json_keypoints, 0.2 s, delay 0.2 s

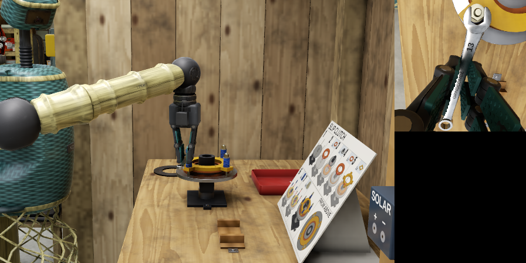R 663 -314 176, 1 0 -100, 100 -3 1, 13. Base. Camera 881 -1688 512, -13 97 -19, 99 14 1
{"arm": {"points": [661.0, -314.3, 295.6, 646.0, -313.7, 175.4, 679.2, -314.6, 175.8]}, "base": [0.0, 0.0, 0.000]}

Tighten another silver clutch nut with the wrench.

{"arm": {"points": [636.2, -307.5, 296.6, 627.2, -303.7, 176.6, 645.6, -311.6, 176.6]}}
